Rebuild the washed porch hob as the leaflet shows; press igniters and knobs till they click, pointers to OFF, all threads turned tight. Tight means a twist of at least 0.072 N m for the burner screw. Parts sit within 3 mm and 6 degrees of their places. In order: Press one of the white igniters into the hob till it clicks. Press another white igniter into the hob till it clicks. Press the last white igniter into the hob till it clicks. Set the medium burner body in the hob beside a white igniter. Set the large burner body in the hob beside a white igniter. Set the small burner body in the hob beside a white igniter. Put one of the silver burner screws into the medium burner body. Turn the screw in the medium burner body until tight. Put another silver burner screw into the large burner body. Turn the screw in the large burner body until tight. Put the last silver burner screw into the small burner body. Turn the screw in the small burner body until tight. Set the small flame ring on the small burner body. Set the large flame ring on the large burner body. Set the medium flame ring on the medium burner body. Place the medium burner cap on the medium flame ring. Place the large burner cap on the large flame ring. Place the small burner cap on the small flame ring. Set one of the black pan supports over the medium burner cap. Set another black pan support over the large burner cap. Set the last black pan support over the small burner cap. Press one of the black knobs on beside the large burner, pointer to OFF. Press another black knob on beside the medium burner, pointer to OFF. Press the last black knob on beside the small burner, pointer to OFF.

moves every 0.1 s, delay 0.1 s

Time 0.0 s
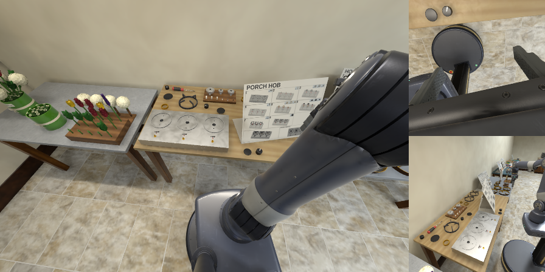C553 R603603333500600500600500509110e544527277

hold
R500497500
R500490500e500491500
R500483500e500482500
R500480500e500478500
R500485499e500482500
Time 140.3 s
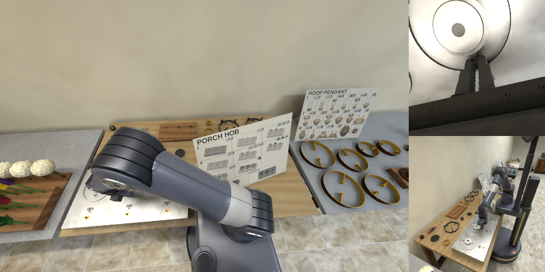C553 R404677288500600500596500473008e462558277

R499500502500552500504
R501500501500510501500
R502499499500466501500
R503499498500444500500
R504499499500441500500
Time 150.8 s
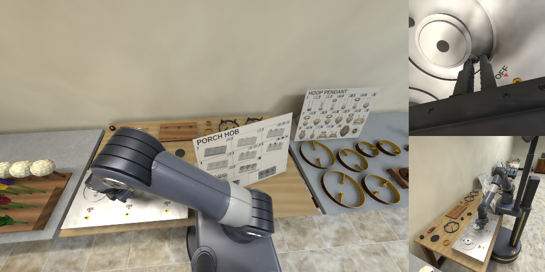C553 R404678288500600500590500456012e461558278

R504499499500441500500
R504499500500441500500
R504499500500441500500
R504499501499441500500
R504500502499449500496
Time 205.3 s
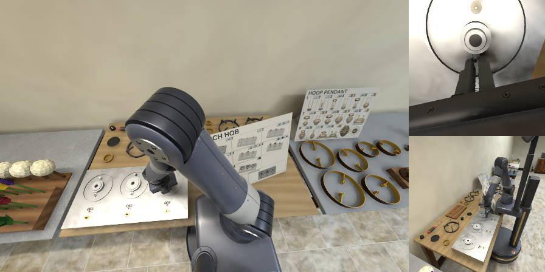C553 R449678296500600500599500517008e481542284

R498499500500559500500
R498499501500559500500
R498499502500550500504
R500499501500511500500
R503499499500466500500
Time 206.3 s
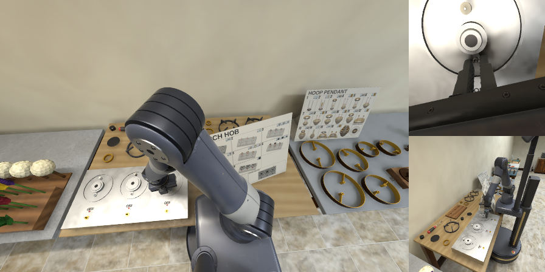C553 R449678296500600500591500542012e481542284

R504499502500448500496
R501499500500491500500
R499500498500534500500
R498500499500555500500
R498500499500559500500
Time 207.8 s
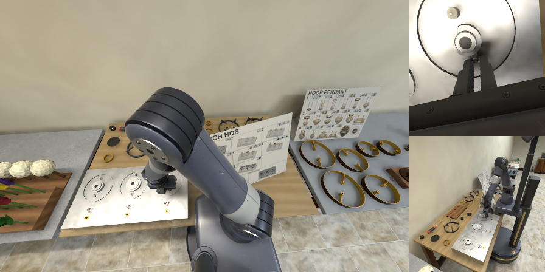C553 R449678296500600500598500521012e481542284

R504500501500440501500
R504500502500449501496
R501499501500489500500
R499499499500534499500
R498499499500556500500
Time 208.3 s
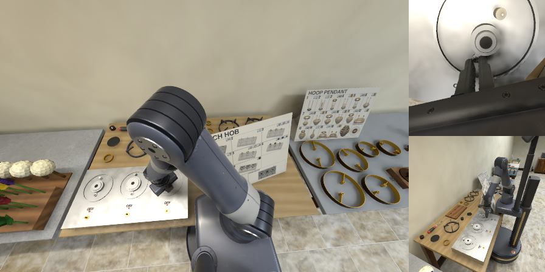C553 R450678296500600500581500558008e481542284

R498499499500560500500
R498499500500559500500
R498499501500559500500
R498499501501559500500
R498499502501551500504
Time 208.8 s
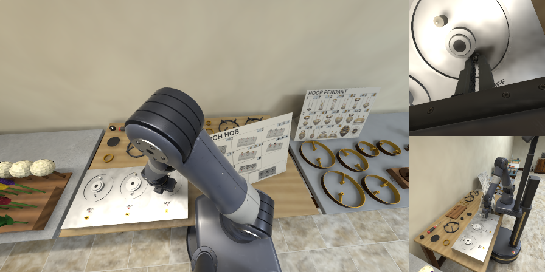C553 R448678296500600500588500452008e480542284

R500499500500510500500
R503500499500465500500
R504500499500444500500
R504499499500441500500
R504499500499441500500
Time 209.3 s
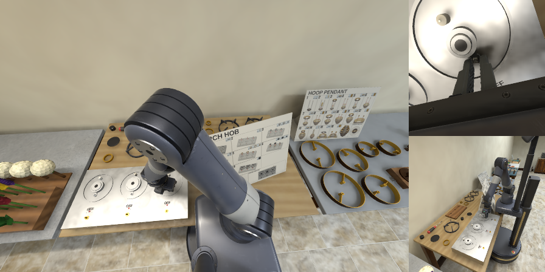C553 R448678296500600500600500499012e481542283

R505500501499441500500
R504500502500441501500
R503499501500449501496
R501499500500489500500
R499500499500534500500
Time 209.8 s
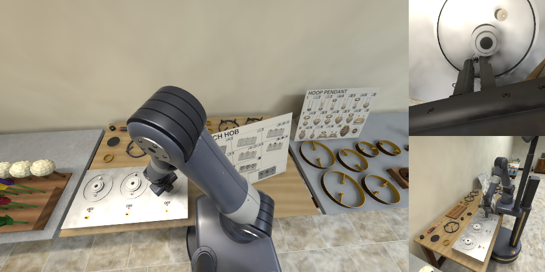C553 R450678296499600500569501572008e481542284

R498500499500556500497
R498500499500560500500
R498500500500558500500
R498500501500559500500
R498500501500560499500
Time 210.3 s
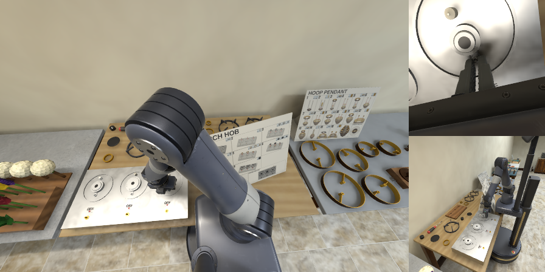C553 R448678296499600500596501473008e481542284

R498500502500552499504
R501500501500510500500
R503499499500466501500
R504499498500444501500
R504500499500446500500
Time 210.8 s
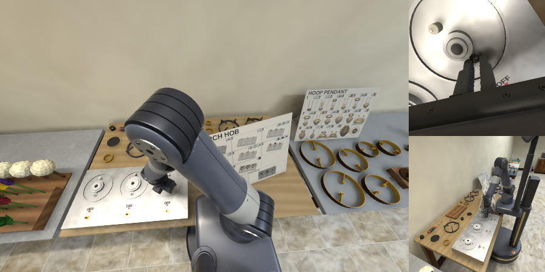C553 R448678296500600500598500478012e480542284

R503500500500466500500
R501499500500488500500
hold
hold
R502500500500475501500
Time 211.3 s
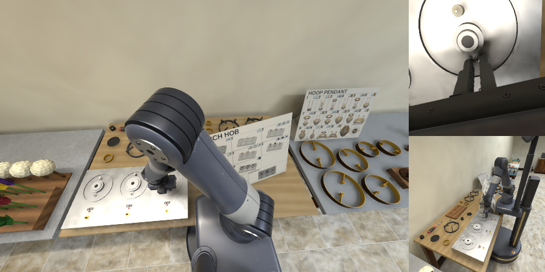C553 R449678296500600500600500508012e481542283

R504500501500451501500
R505499502500442500500
R503499502500450500496
R501500500500489500500
R500500499500534500500
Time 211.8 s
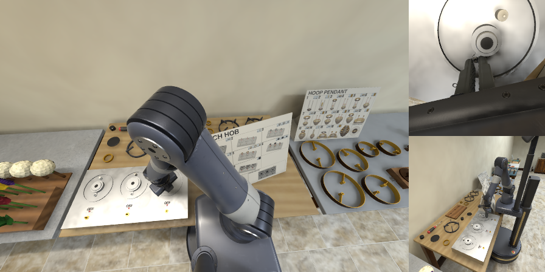C553 R450678296499600500570501572008e481542284

R499500498500555500500
R498500499500559499500
R498500499500559499500
R498500500500559500500
R498500501500560500500
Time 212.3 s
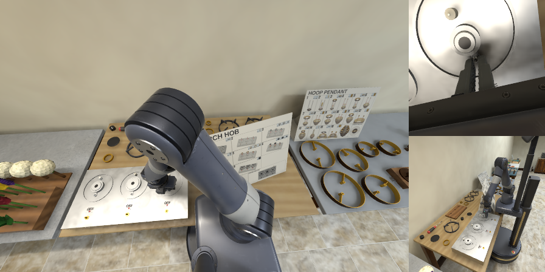C553 R448678296500600500596500473008e480542283

R498500501500552500504
R500500500500511501500
R502500499500466501500
R504499499500445500500
R504499499500440500500
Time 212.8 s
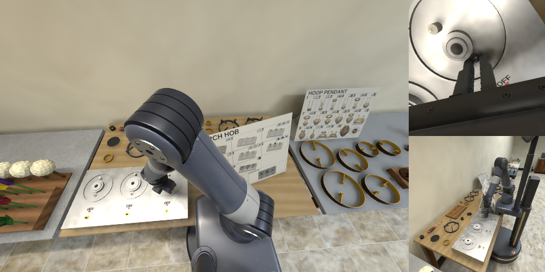C553 R448678296500600500597500477012e480542284

R504499500500441501500
R504499501500441501500
R504500502500441500500
R503500502500449500496
R502500500500490500500
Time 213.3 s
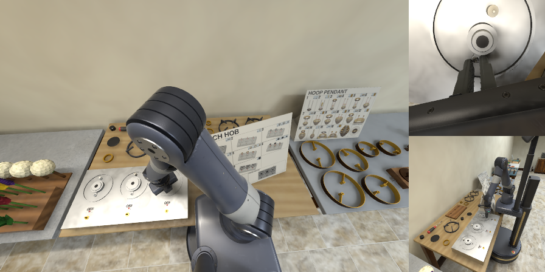C553 R450678296499600500567500574012e481542284

R500499498500535500500
R499499498500555500500
R498499499500559500500
R498499499500559500500
R498499500500560500500
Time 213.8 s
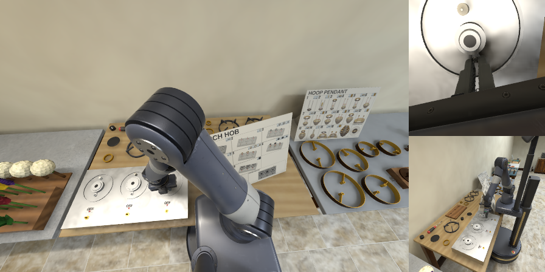C553 R448678296499600500600501494008e481542283

R498499501500559500500
R498499501500552500504
R500499500500510500500
R502499499500465500500
R504500499500445500500
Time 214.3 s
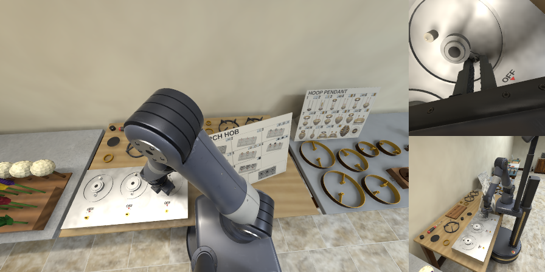C553 R448678296500600500590500456012e480542283

R505500499500441500500
R504499500499441501500
R504499501499439500500
R504500502500440500500
R503500502500450500496
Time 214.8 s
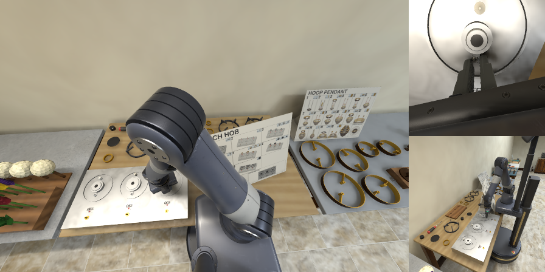C553 R450678296500600500579500561012e481542284

R501499500500490500500
R500499499500534500500
R499499498500555500500
R498499499500560500500
R498499499500559500500
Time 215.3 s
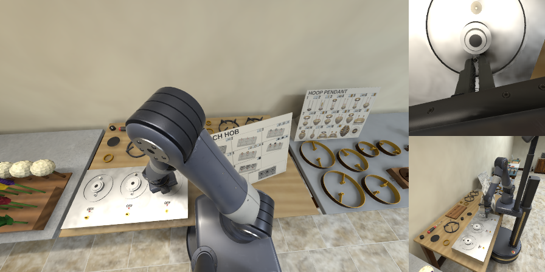C553 R449678296500600500599500517008e481542284

R498499500500559500500
R498499501500559500500
R498499501500551500504
R500499500500510500500
R503499499500465500500
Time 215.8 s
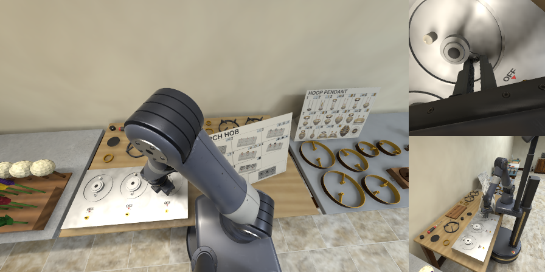C553 R447678296500600500581500441012e480543284

R504500499500445500500
R504500499500440501500
R504500500500441501500
R504499501500441500500
R504499502500442500500
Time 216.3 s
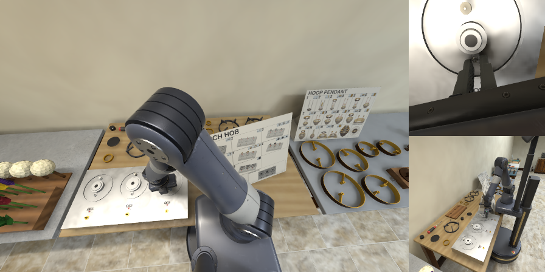C553 R449678296500600500590500543012e481542284

R503499502500449500496
R501500500500490500500
R500500499500534500500
R499500498500555500497
R498500499500560500500
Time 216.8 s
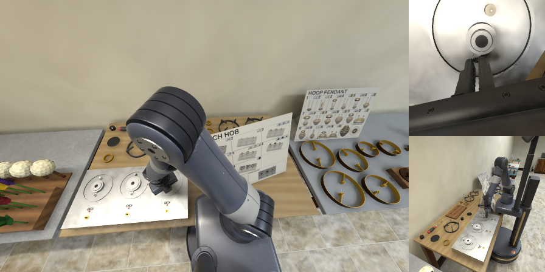C553 R449678296499600500593500538008e481542284

R498500499500559500500
R498500500500560500500
R498500501500559500500
R498500501500551500505
R500500500500509500500
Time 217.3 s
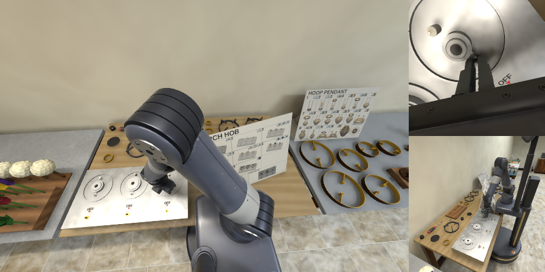C553 R447678296500600500578500437008e480543284

R502500499500466500500
R504500499500445500500
R505499499500441501500
R505499500499440501500
R504499501500441500500
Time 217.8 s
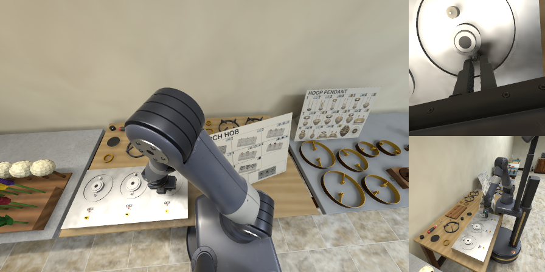C553 R449678296499600500598501521012e481542284

R503499502500441500500
R503500502500448500496
R501500500500490500500
R499500498500534500500
R499499498500555500497
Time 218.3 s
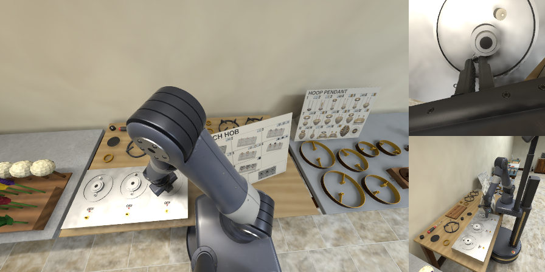C553 R449678296499600500582500558008e481542284

R498499499500560500500
R498499500500561500500
R498500500500559500500
R498500501500559500500
R498500501500551500505
